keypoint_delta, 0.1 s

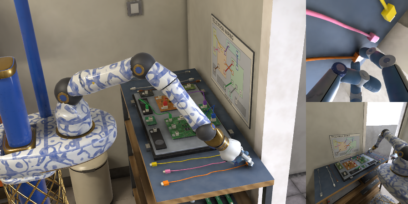R 298 1039 1333, 65 74 17, 72 -67 19, 23, tips 0 29 103, 15 5 150, -14 5 149. Base. Camera 1053, -3 49 87, 100 6 0

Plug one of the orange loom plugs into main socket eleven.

R500483501510491502488511497t500500500i487496494m514497494 B500500500
